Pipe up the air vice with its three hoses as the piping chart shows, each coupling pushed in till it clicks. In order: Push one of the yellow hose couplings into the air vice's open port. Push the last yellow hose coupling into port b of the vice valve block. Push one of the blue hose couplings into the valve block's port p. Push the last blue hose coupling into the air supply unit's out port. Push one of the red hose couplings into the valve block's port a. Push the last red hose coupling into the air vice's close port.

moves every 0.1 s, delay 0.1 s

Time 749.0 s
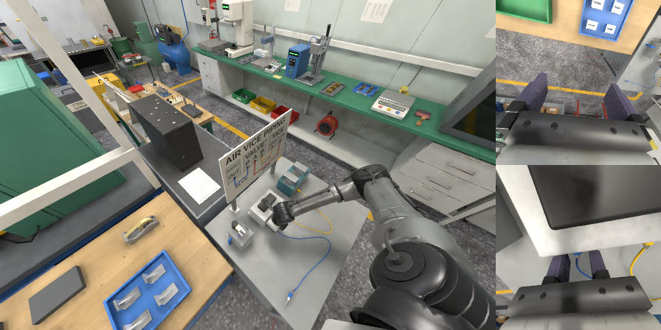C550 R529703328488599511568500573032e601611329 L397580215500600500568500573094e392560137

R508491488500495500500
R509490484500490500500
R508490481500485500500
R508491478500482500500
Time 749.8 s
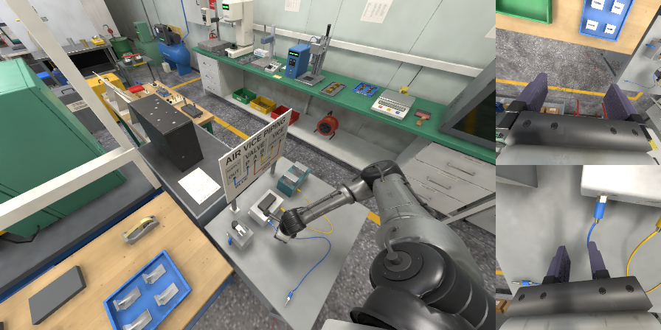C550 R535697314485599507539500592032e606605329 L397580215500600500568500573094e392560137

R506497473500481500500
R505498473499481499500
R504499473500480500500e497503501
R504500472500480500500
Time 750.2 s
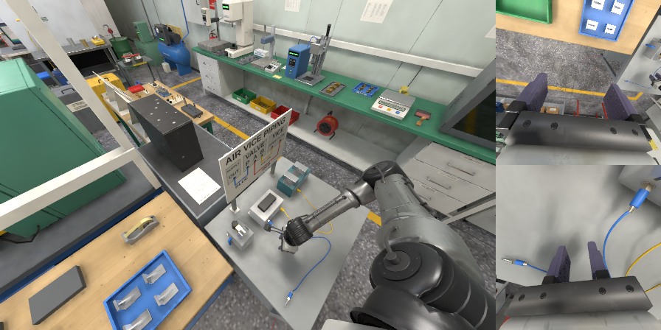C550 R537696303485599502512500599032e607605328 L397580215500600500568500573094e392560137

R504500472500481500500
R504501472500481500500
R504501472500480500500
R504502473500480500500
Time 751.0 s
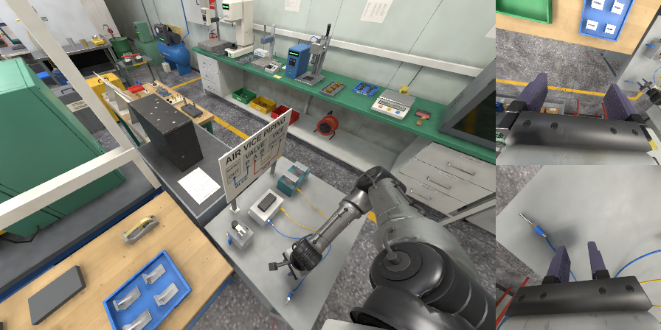C550 R540696280486599493457500590032e604612326 L397580215500600500568500573094e392560137

R502505473500480500500
R503506475500481500500
R503507477500483500500
R503508481500486500500
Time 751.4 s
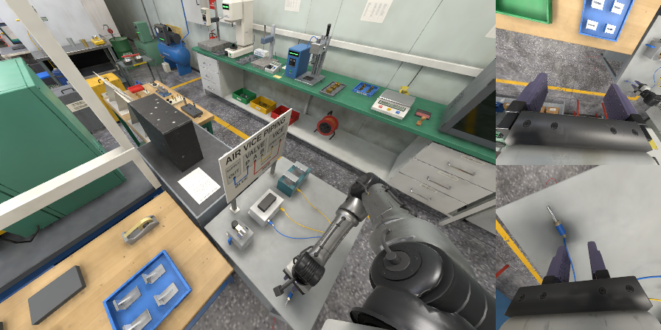C550 R541699269488599490434500575032e601618324 L397580215500600500568500573094e392560137

R502508485500489500500
R501507488500492500500
R501507492500495499500
R500507495e493505499
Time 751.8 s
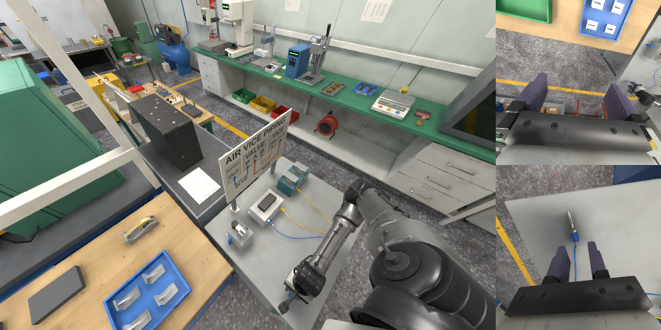C550 R542702262490599488422500563032e598623322 L397580215500600500568500573094e392560137

R500505498500499500500
hold
hold
R500500500
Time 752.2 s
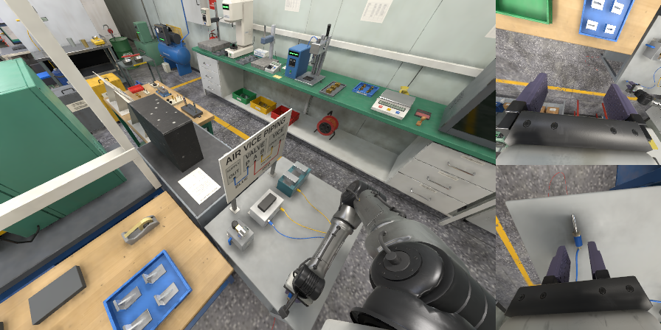C550 R543704261490599488421500561032e596624322 L397580215500600500568500573094e392560137

hold
R500504500
R499510500
R499515500
R499518501500501500500
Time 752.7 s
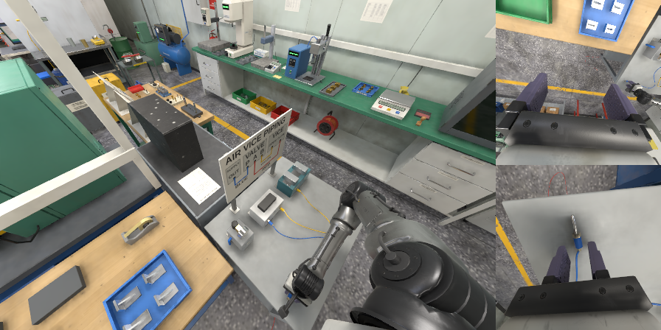C550 R542707261490599488421500561032e596625322 L397580215500600500568500573094e392560137

R500517501
R501512500
R500507500
R500503500
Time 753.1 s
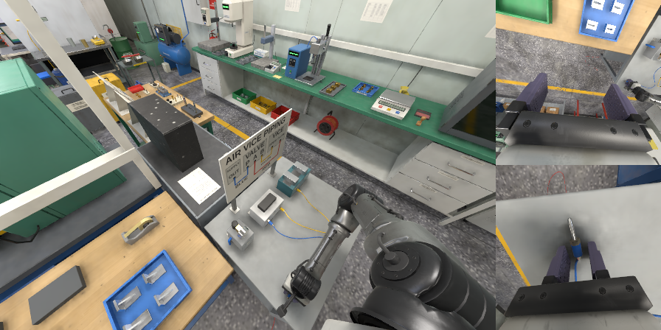C550 R542713261490599488421500561032e595628320 L397580215500600500568500573094e392560137

hold
R500500500500500500468
hold
hold
hold
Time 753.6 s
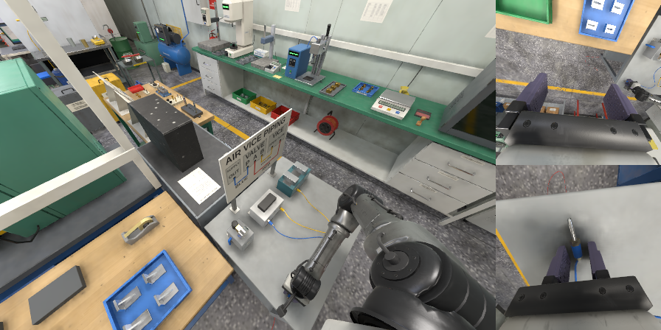C550 R542713261490599488421500561029e594628320 L397580215500600500568500573094e392560137

hold
hold
hold
hold
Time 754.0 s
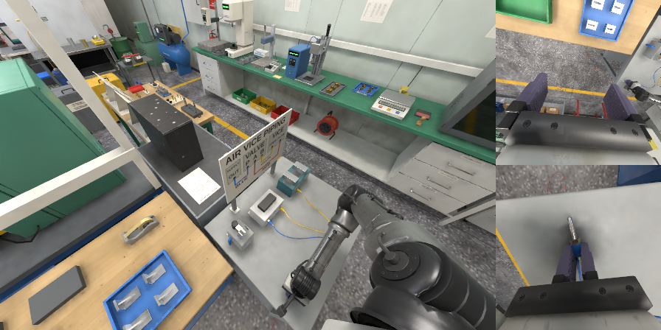C550 R542713261490599488421500561012e594628320 L397580215500600500568500573094e392560137

R499490501
R498480501
R496473504
R495474505
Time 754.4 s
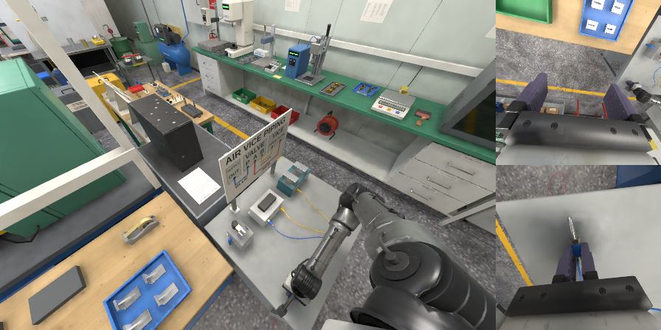C550 R542708261490599488421500561012e595626321 L397580215500600500568500573094e392560137

R496483504
R498493502
hold
hold
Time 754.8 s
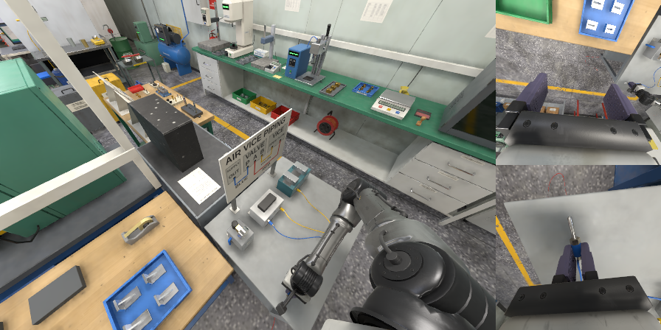C550 R540702263490599488421500561012e596623323 L397580215500600500568500573094e392560137

R498498502500504500500
R495495504500509500500
R492492507500514500500
R490491509500517500500
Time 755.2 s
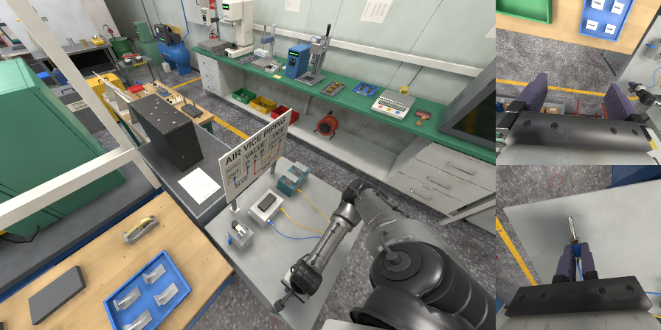C550 R539701264489599488426500568012e596623323 L397580215500600500568500573094e392560137

R489491510500519500500
R488492511500520500500e500498502
R488493511500520500500
R487493512500520500500
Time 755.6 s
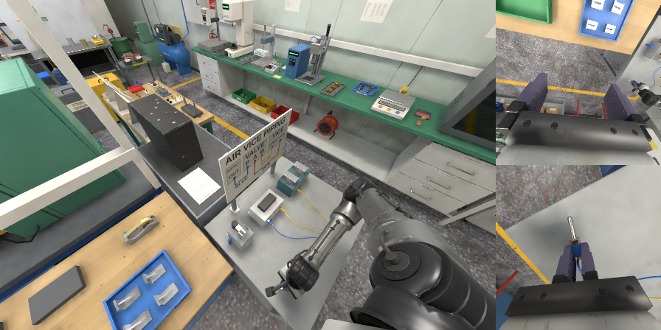C550 R535697268487599492448500585012e597622323 L397580215500600500568500573094e392560137

R487494512500520500500
R487495512500520500500
R487497513500520500500
R487498513500520500500
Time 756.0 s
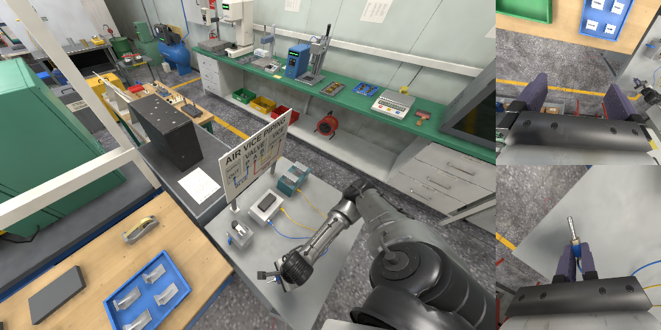C550 R529695273485599496474500597012e597623323 L397580215500600500568500573094e392560137

R486498513501521500500
R486499513501521500500
R487501513500520500500
R487502513500520500500
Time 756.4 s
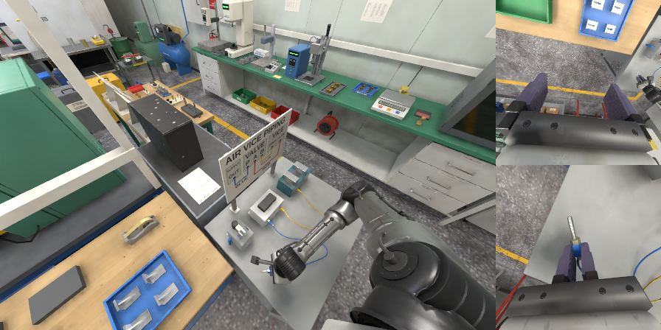C550 R524694279485599501503500600012e596625322 L397580215500600500568500573094e392560137

R487503513500520500500
R487504512500520500500e493506498
R488505513500520500500e493507498
R488506513501520501500e493508496
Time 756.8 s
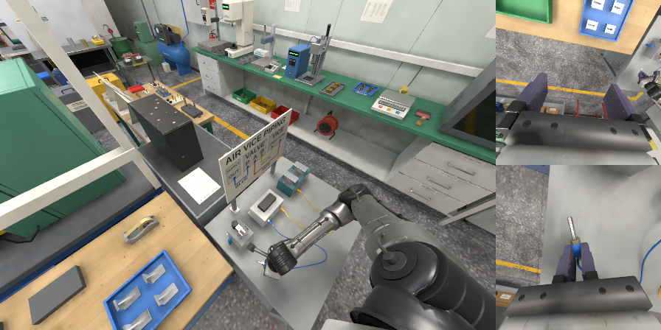C550 R519696284486599505532500595012e594628321 L397580215500600500568500573094e392560137

R488507512500520500500
R489508510500519500500
R491508509500517500500
R493507507500515500500
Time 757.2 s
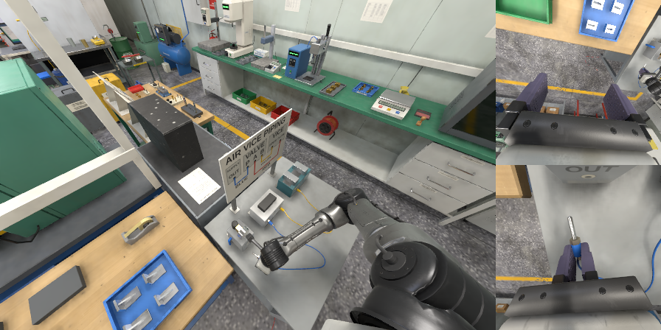C550 R514699289487599509557500582012e591631319 L397580215500600500568500573094e392560137

R494506506500511500500
R494505506500507500500
R495505505500504500500
R496505504
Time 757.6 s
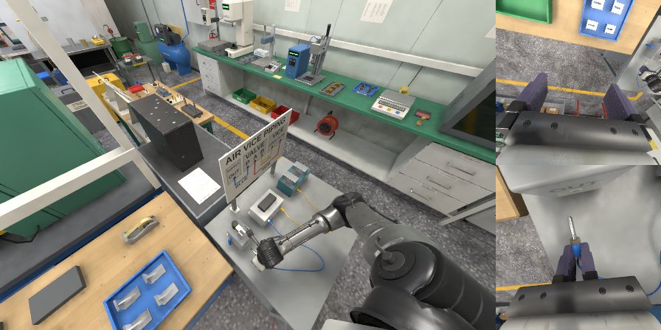C550 R511701291489599510568500573012e589634317 L397580215500600500568500573094e392560137

hold
R499501501
hold
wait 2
R500501505
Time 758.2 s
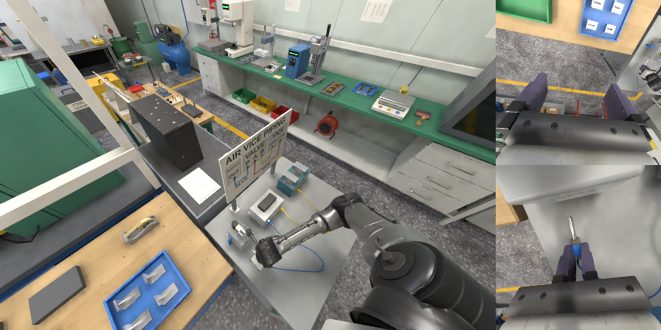C550 R510702292489599511569500573012e588635316 L397580215500600500568500573094e392560137

R500503509
R499503511
R498502510
R497501507
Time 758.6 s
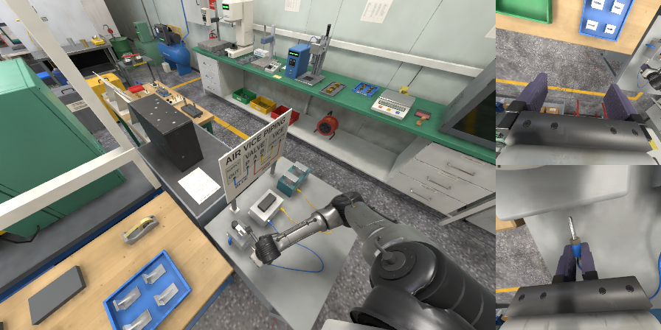C550 R510703295489599511569500573012e589634317 L397580215500600500568500573094e392560137

R496501505
R494500505
R492499507
R489498511
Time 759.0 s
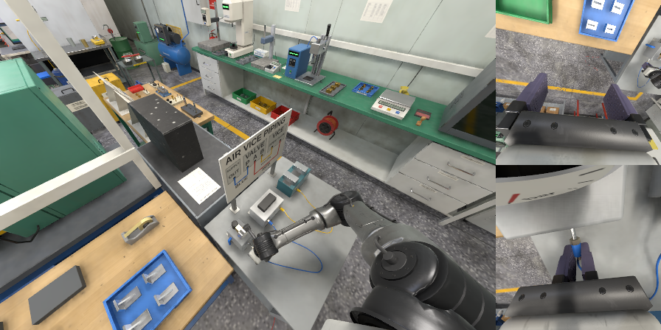C550 R508704298489599510569500573012e587634318 L397580215500600500568500573094e392560137

R486498513
R486497513501500501500
R487497512
R487497513
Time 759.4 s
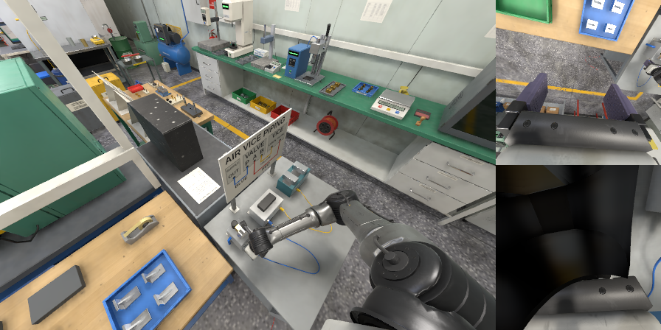C550 R505703301490599509568500573012e584634319 L397580215500600500568500573094e392560138

R489498511
hold
hold
hold
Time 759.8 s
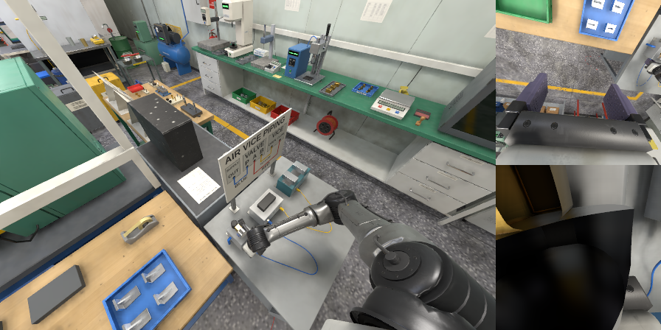C550 R503703302490599510568500573012e582634319 L397580215500600500568500573094e392560138

R497498503
R500499500
R501499499
hold
hold
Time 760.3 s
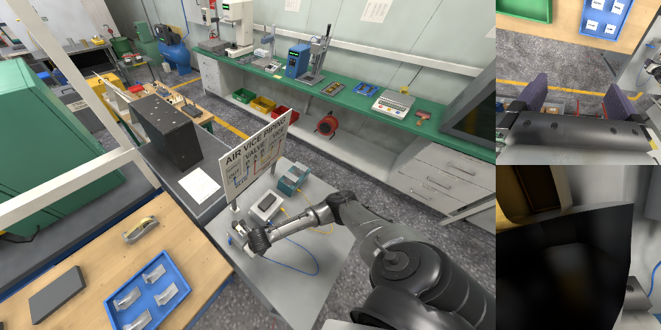C550 R503704302489599510569500573012e584634319 L397580215500600500568500573094e392560137

R501498499500500501519
hold
hold
hold
R501500500501500500500
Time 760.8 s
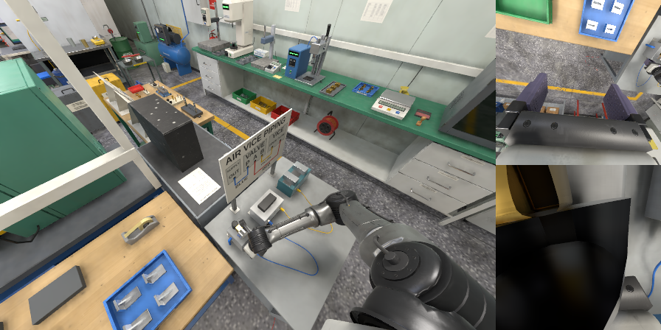C550 R504703302489599510569500573023e584634319 L397580215500600500568500573094e392560137

hold
R503498498
R508492494
R514487491500501500500e511492503
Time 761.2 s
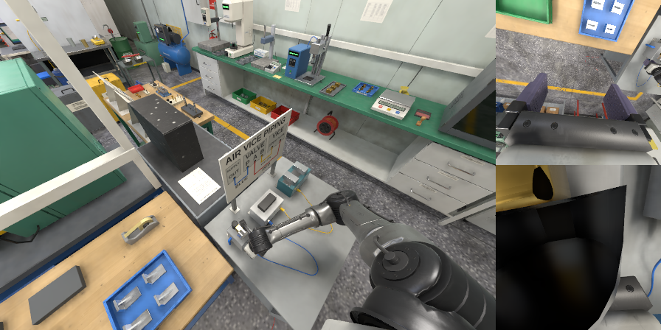C550 R504703302489599511569500573031e584634319 L397580215500600500568500573094e392560137

R519486489500505500500e515491503
R522487490500510500500
R523489491500514500500
R523491493500517500500
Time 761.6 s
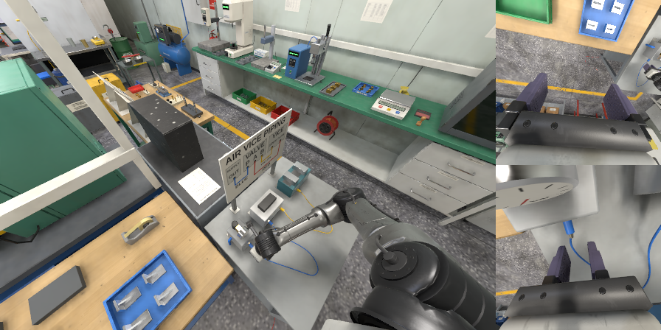C550 R511697298489599512573500568031e590631319 L397580215500600500568500573094e392560137

R524492494500519500500
R525493494500519500500
R525494494500519500500
R524496495500519500500
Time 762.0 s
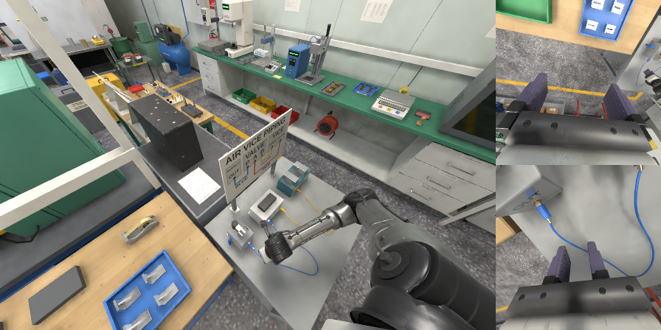C550 R521694295492599514588500547031e599628317 L397580215500600500568500573094e392560137

R524496495500519500500
R525496496500519500500
R526497496500519500500
R526498497500519499500
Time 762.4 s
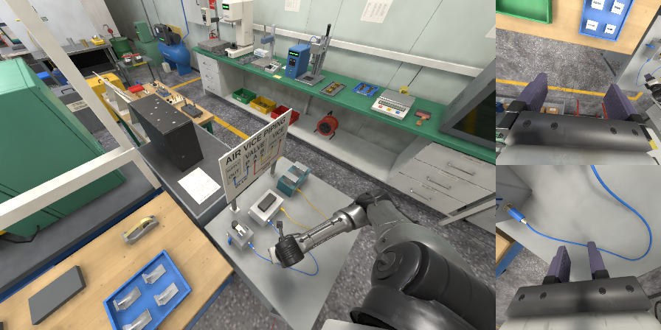C550 R531692293496599516598500521031e606625314 L397580215500600500568500573094e392560137

R525498496499518499500
R525498497500518500500
R526498497500519500500e515484500
R526499497500519500500
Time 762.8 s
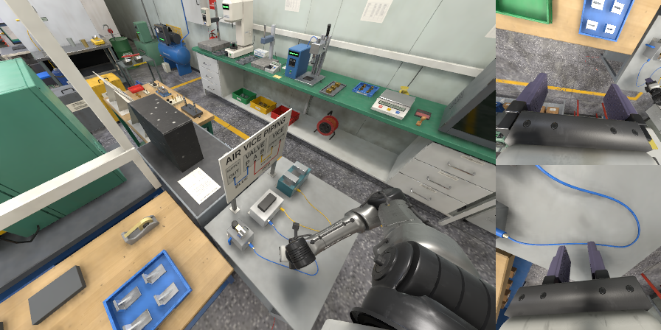C550 R542691292501599516600500495031e614620313 L397580215500600500568500573094e392560137

R526499497500519500500
R524500497500517500500
R520500498500514500500
R512500499500509500500
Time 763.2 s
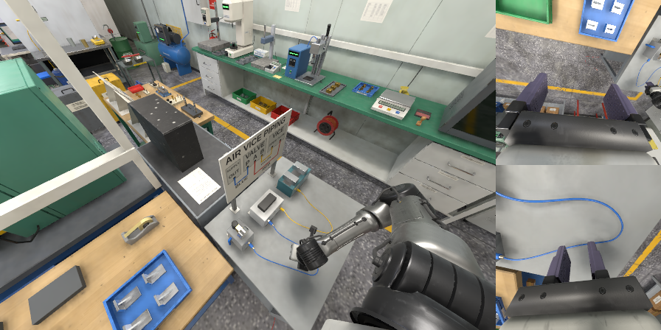C550 R552691290505599515595500468031e620614313 L397580215500600500568500573094e392560137

R505500499500504500500
R501500500
hold
hold
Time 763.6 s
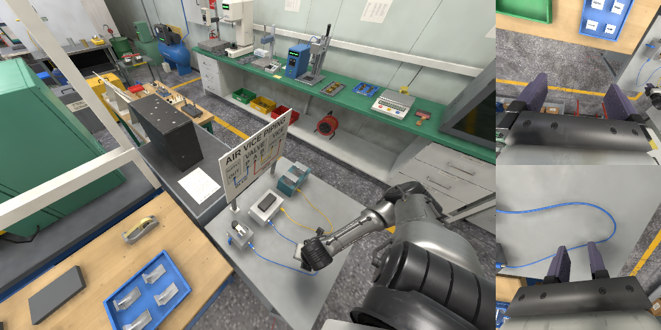C550 R556691290506599515592500461031e621611312 L397580215500600500568500573094e392560137

B497500500
B488500500
B475500500
B462500500
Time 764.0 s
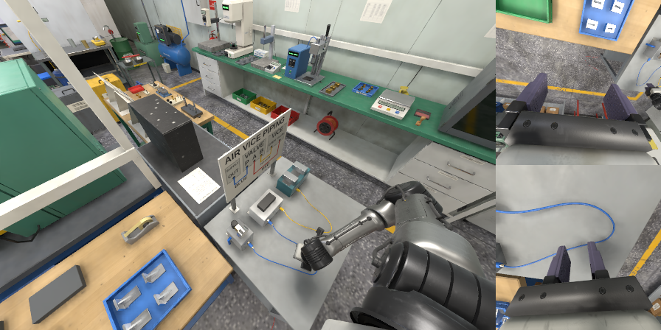C550 R555691291506599515592500461031e621611313 L397580215500600500568500573094e391560138

B451500500
B442500500
B436500500
B433500500
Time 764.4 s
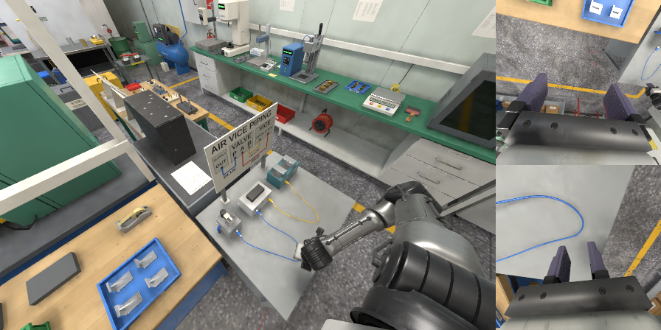C550 R555691290506599514592500461031e619611315 L397580215500600500568500573094e390560140

B433500500
B436500500
B442500500
B450500500
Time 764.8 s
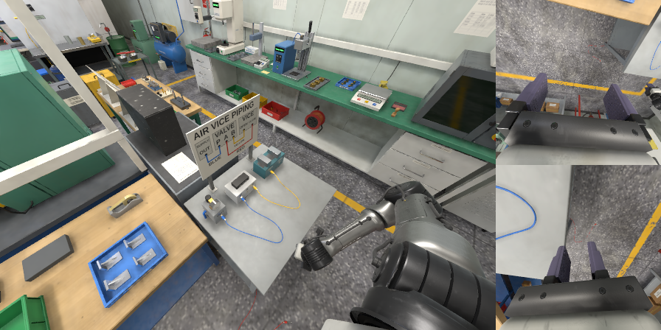C550 R556691290506599514592500461031e619611315 L397580215500600500568500573094e390560140

B460500500
B472500500
B485500500
hold
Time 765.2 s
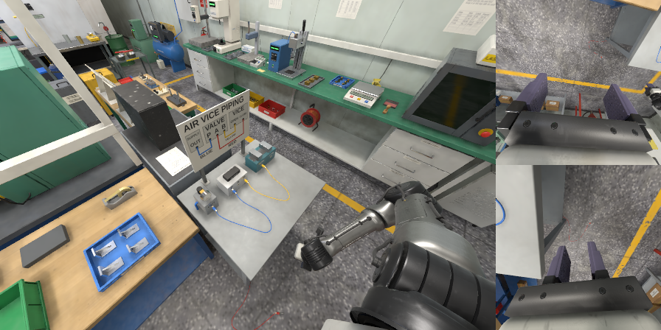C550 R556691290506599514592500461031e621611313 L397580215500600500568500573094e391560138

hold
hold
hold
hold
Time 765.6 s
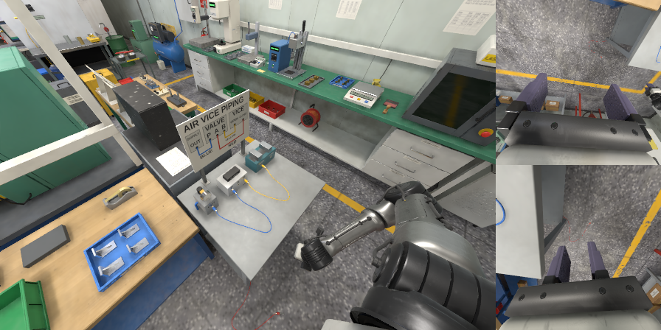C550 R556691290506599515592500461031e621611312 L397580215500600500568500573094e392560137

hold
R501505493500503500500
R503511484500507500500
R504519473500511500500
R503525468500514500500
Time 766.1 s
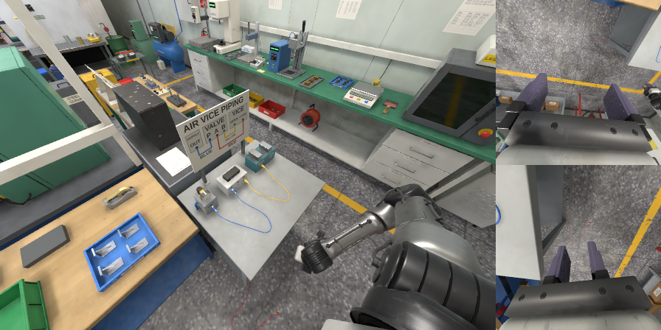C550 R556693287507599514590500457031e622614310 L397580215500600500568500573094e392560137

R503531463500517500500
R502535460500519500500
R501538460500519500500e501534446
R499541461500519500500e503532432
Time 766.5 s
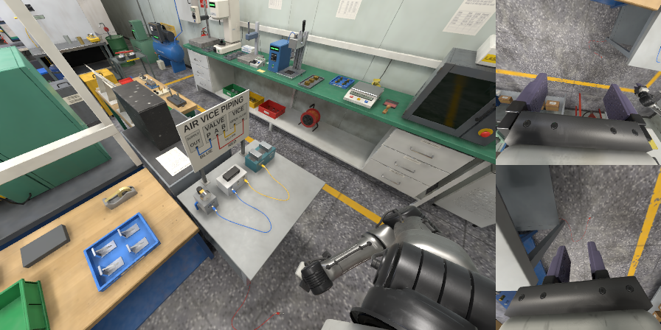C550 R557705273510599512578500437031e622626296 L397580215500600500568500573094e392560137

R498542463500519500500e502528422
R497543466500520500500e496524418
R496545469500520500500e489520417
R496546470500519500500e481517419
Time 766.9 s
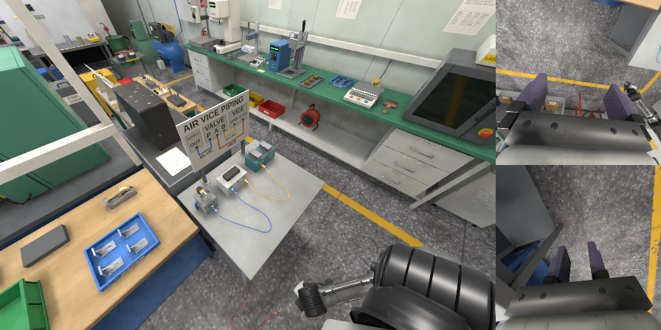C550 R557722258513599509558500418031e622639266 L397580215500600500568500573094e392560137

R495547472500519500500e472514424
R495549476501519500500e463513431
R494550480501519501500e455512440
R494551482500519501500e448512450
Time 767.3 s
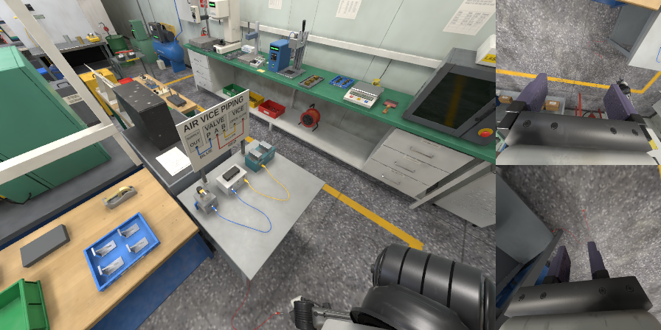C550 R555742246515599505533500405031e611645235 L397580215500600500568500573094e392560137

R495550486500519500500e443513463
R496547490500518500500e443513478
R498536494501513500500e458511493
R499523497501508500500
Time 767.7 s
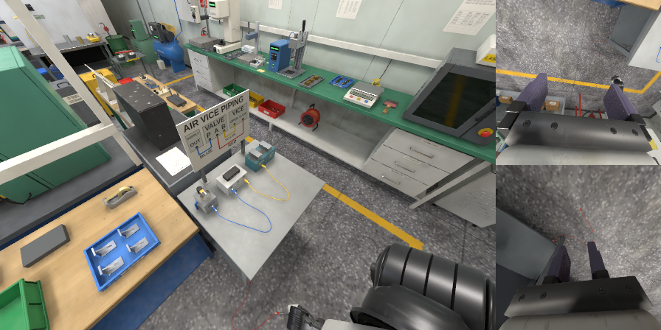C550 R553763240516599501506500400031e588651219 L397580215500600500568500573094e392560137

R501511500500504500500
hold
hold
hold
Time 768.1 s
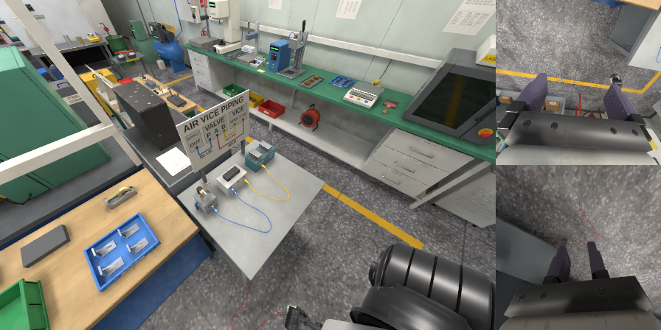C550 R553770239515599500498500400031e582653220 L397580215500600500568500573094e392560137

hold
R500502500 L500502500
R500505500e500505499 L500505500e500505500
R500508500e500509499 L500508500e500509500
R500511500e501512499 L500511500e500512501
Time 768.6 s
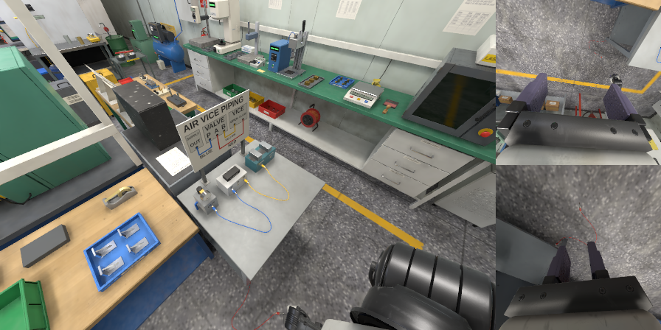C550 R553770239515599500498500400031e581653220 L397580215500600500568500573094e392560137

R500514500e500515500 L500514500e500515500
R500518500e500519500 L500518500e500519500
R500521500e500521500 L500521500e500521500
R500524500e498523501 L500524500e500522499
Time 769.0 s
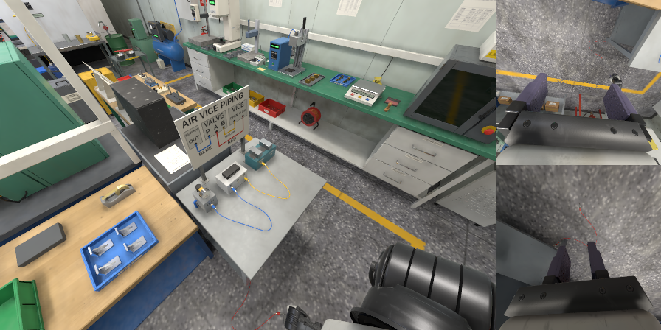C550 R553770239515599500498500400031e581653220 L397580215500600500568500573094e392560137

R500527500e496524503 L500527500e500524499
R500526500e497523503 L500526500e500523499
R500522501e499522501 L500523500e500522500
R500519501e501521499 L500520500e500520500
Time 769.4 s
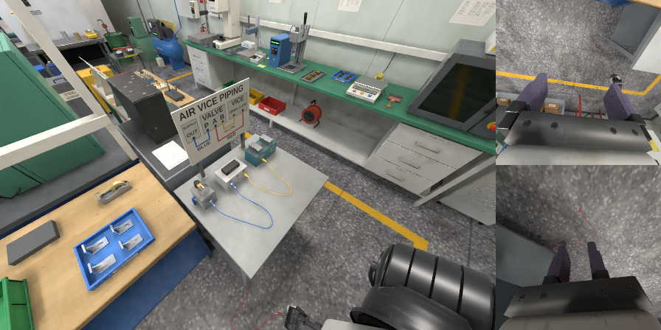C550 R553771239515599500498500400031e580654221 L397582215500600500568500573094e392560137

R500521500e500522500 L500522500e500521500
R500521499e500522500 L500521500e500521500
R500522500e500522500 L500521500e500522500
R500522500e500522500 L500521500e500522500
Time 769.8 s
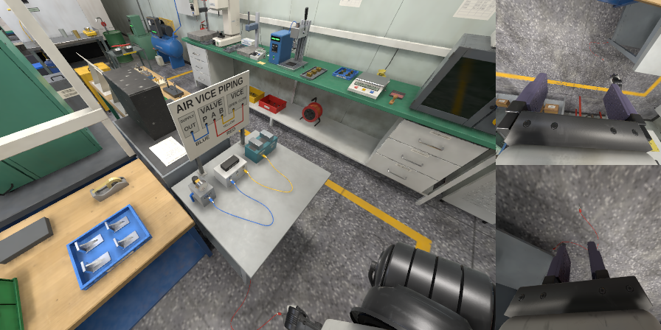C550 R553771239515599500498500400031e580654221 L397582215500600500568500573094e392560137

R500521500e500522500 L500521500e500522500
R499521500e499521500 L500522500e500521500
R500521500e499521500 L500521500e500521500
R500521500e500521500 L500521500e500521500
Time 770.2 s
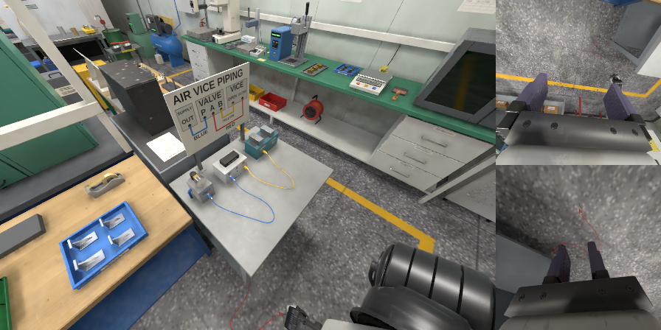C550 R553771239515599500498500400031e580654221 L397582215500600500568500573094e392560137

R500521500e501521500 L500520500e500521500
R500521500e501521500 L500521500e500521500
R500521500e501521499 L500521500e500521500
R500522500e500522500 L500522500e500522500
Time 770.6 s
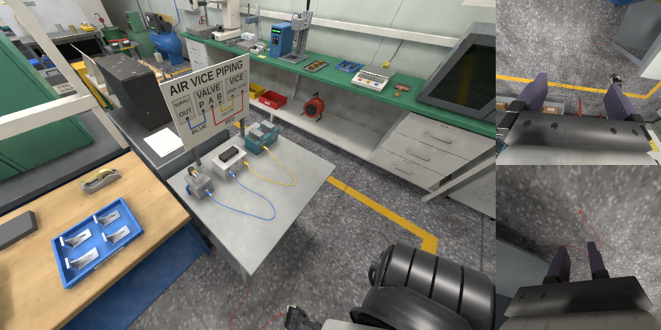C550 R553771239515599500498500400031e580654221 L397582215500600500568500573094e392560137

R500522500e500522500 L500522500e500522500
R500521500e500522500 L500522500e500522500
R500521500e501521499 L500521500e500521500
R500523500e500522500 L500522500e500522500
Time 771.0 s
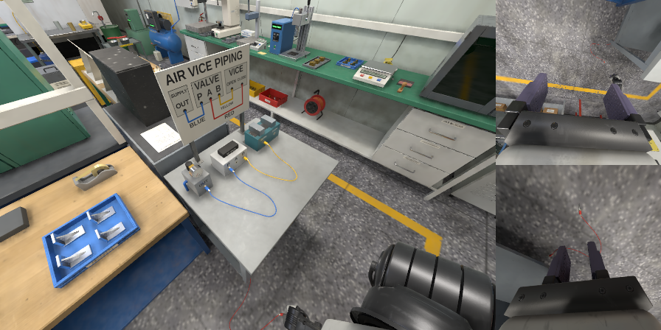C550 R553771239515599500498500400031e580654221 L397582215500600500568500573094e392560137

R500522500e500523500 L500522500e500523500
R500522500e499522500 L500523500e500523500
R500522500e500521500 L500522500e500522500
R500521500e501522500 L500521500e500521500
